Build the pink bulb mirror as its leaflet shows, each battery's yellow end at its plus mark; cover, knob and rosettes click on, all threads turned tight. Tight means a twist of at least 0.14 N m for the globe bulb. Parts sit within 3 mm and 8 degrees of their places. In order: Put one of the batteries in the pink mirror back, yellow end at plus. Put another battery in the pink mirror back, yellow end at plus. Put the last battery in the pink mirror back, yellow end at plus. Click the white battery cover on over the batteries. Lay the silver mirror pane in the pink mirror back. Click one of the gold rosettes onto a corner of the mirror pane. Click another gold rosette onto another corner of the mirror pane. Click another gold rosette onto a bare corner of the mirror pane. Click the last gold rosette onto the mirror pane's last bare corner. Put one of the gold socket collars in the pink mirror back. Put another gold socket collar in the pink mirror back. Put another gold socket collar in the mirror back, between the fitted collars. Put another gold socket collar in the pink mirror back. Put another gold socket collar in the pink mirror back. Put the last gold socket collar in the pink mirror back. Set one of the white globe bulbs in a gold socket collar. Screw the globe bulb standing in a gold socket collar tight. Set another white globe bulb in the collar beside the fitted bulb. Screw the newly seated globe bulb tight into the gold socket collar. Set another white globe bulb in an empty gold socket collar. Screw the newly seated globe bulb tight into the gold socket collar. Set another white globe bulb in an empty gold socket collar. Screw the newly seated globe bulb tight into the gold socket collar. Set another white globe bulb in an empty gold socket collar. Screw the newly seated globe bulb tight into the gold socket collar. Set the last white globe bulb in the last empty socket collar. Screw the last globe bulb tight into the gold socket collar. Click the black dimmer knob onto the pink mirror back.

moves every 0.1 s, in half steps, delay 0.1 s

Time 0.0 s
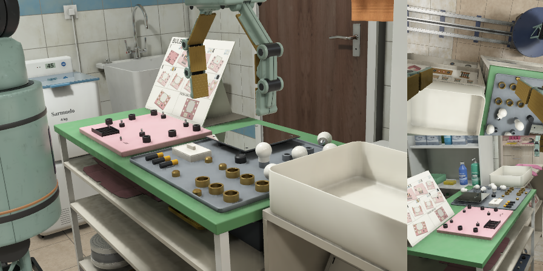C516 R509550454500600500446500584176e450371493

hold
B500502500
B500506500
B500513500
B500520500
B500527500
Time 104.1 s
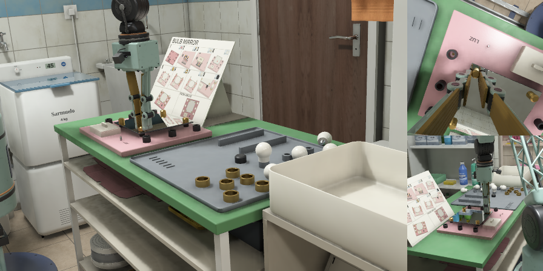C516 R449596619501600500426501568018e378419643

R500516500
hold
hold
R500510500
R500506500
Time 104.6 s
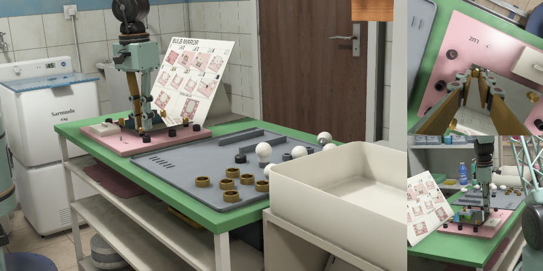C516 R449596619500600500426500568018e379420643

R500502500
R500498500
hold
hold
R500498500500500500512
hold
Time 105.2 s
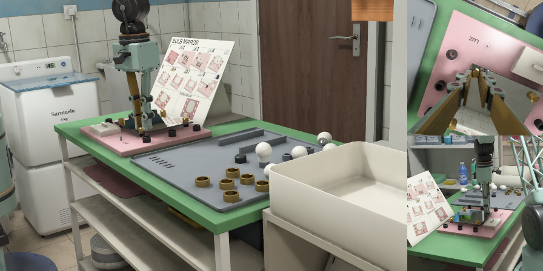C516 R449596619500600500426500568018e379419643

R500500500
hold
hold
hold
R500482500
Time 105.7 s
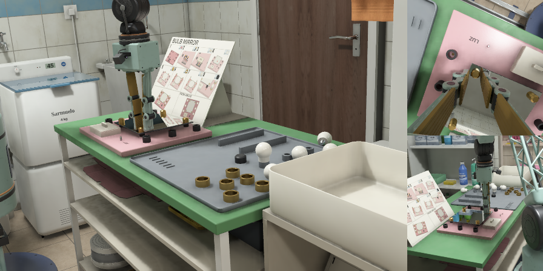C516 R449596619500600500426500568030e379419643

R503464495500498500516
R516458477500496500500
R534470453500492502500
R549486429500488502500
R559496417500486500500
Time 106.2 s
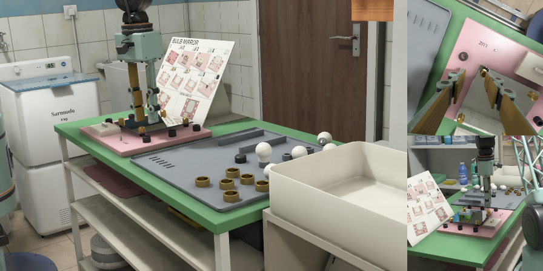C516 R456588610500600500423500563046e378419640

R562502412500486500500
R564502410500486498500
R564502408498486498500
R564502410498484498500
R564502410497484496500
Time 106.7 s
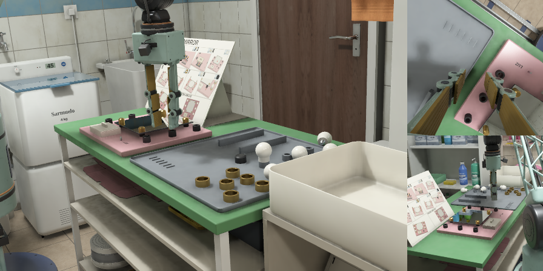C516 R470588589499600501416498554046e386429629

R564502408497486496500
R564502410495486497500
R564502410495486497500
R564502410497486496500
R564502410497484496500
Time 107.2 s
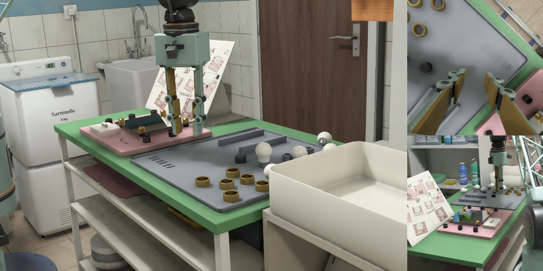C516 R486587566498600501409498541046e396444616

R564504410497484496500
R564504412497486496500
R564504408497486496500
R564506410495486497500
R559512417495486495500
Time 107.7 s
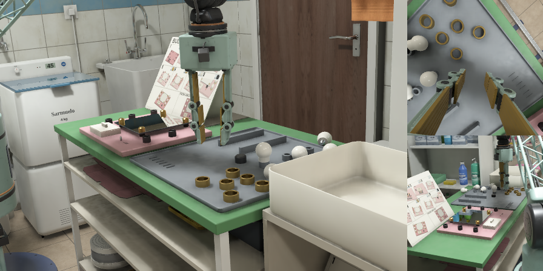C516 R503587542498600502404498528046e407465601

R551522429497488494500
R532536455497492496500
R515544483
R504534499
R500516500
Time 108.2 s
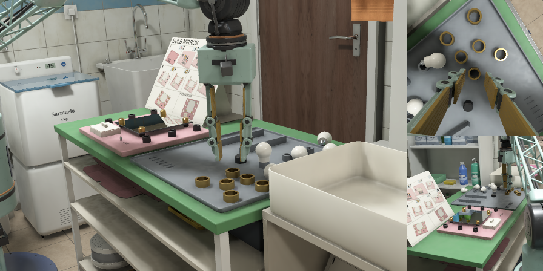C516 R511595530499600501402499521046e415487592

R500504500
hold
hold
hold
R502510502
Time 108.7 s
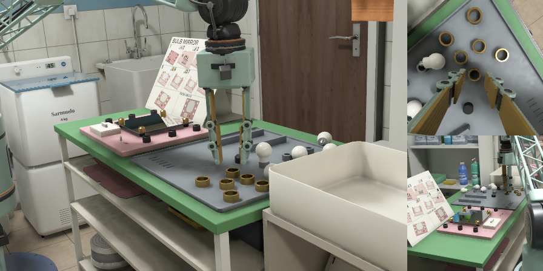C516 R511596530500600500402500521046e414486593

R502522502
R502532502
R500532500
R502524500
R502514500
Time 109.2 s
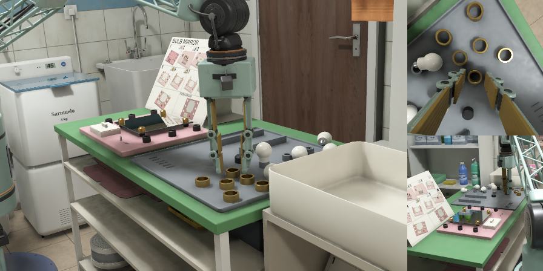C516 R512603530500600500402500521046e416489592

R500504500
hold
hold
R500500500500500500479
hold
hold
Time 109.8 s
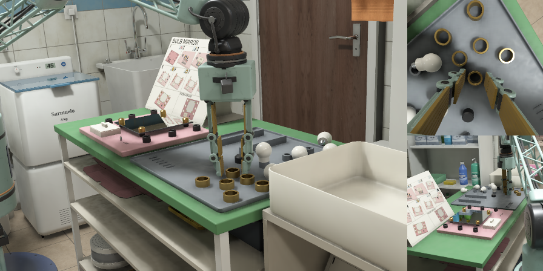C516 R512603530500600500402500521046e416489592

hold
hold
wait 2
R500500500500500500490
hold
hold
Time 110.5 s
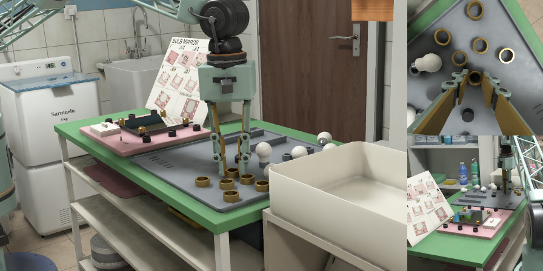C516 R512603530500600500402500521033e416489592

hold
hold
R500482500
R500460500
R497434505
R492426512
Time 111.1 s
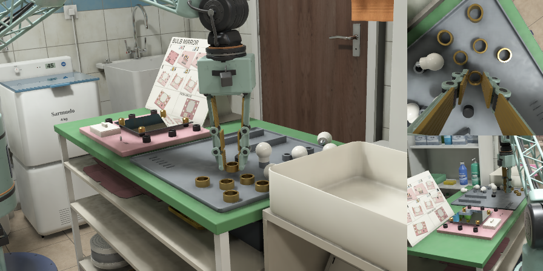C516 R512598530500600500402500521032e415487592

R472438536500496502500
R455460560500492502500
R442482579500492500500
R435490586500490502500
R432496589503490504500
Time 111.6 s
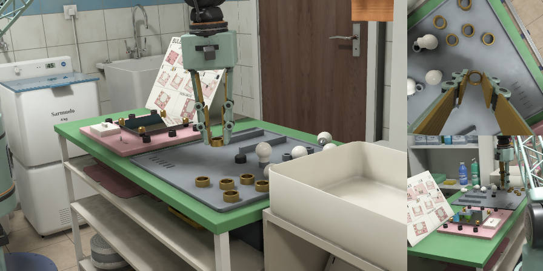C516 R500587546502600498401502515032e404459604

R432498589503490504500
R432498589503490504500
R432498589503490506500
R434498588505490505500
R436500590505490505500
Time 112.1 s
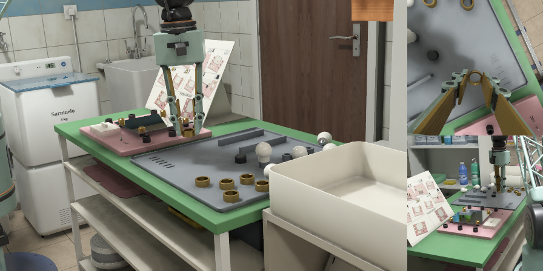C516 R482587570502600498400502506032e393439618

R434500588503490504500
R434498590503490504500
R434498588503488504500
R434498588503488504500
R434500588503490504500
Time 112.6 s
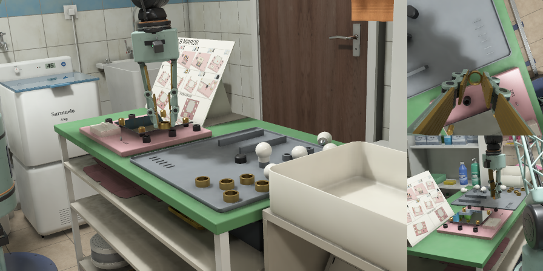C516 R467587591502600498400502497032e384427629

R434500588503490504500
R434500588505490503500
R434500588505490505500
R434498588503490506500
R434500590503490504500
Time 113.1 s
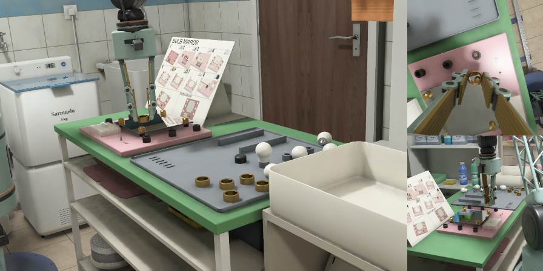C516 R449587615501600499401501488032e373416642

R434500590503490504500
R434500590505490503500
R434500588505490503500
R436498588505490503500
R436500590503490504500
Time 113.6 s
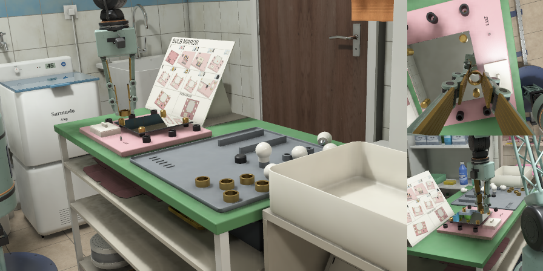C516 R430587641501600499402501478032e361407657

R436500590503490504500
R437504586505490503500
R443508576505490503500
R463524552
R484538523505498503500
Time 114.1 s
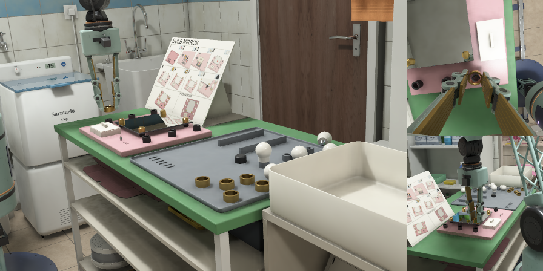C516 R415588661501600498405500470032e354403667

R499536504
R502520500
R502506498
hold
hold
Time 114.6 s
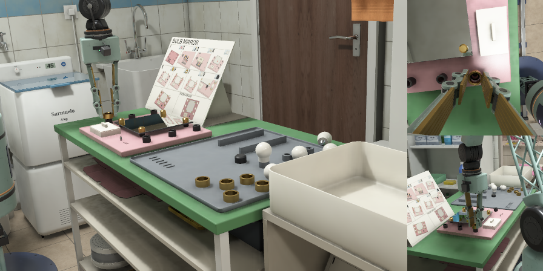C516 R414594662500600500405500470032e359405667

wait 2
R502502500
R502504500
R502508500
R500510500
R500512500
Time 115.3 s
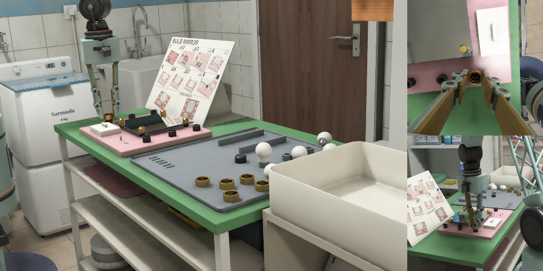C516 R415595662500600500405500470032e361406667

R500512500
R500512500
R500512500
R500512500
R500508500
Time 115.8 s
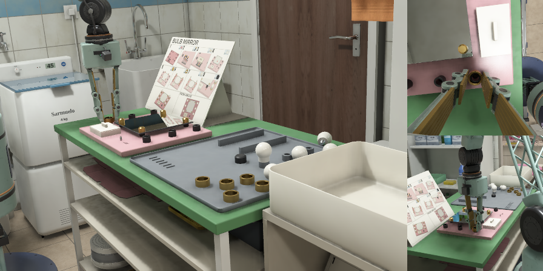C516 R415598662500600500405500470032e364408666

R500504500
hold
hold
R500500500500500500511
hold
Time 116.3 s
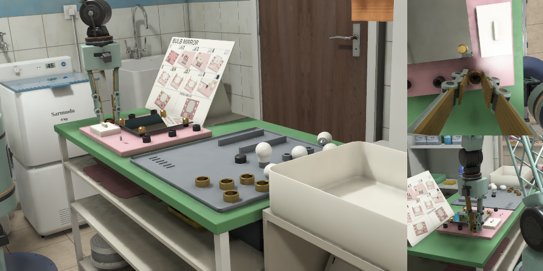C516 R415599662500600500405500470032e365408666

hold
R500498500
hold
hold
hold
R500486500
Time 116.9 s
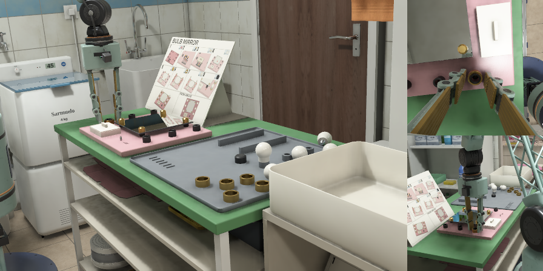C516 R415599662500600500405500470044e364408666

R500468500
R500450500
R500446500
R500456500
R498472500
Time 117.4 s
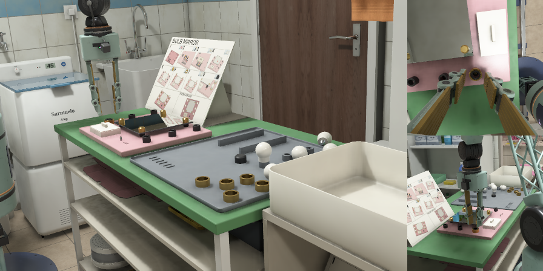C516 R415589662500600500405500470044e353402667

R500488500
R500496500
hold
hold
B500499500
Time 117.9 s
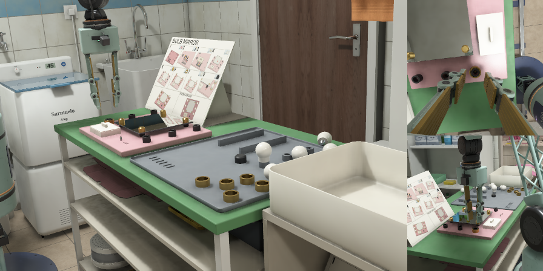C516 R415586662500600500405500470044e352402667

B500494500
B500486500
B500475500
B500464500
B500455500
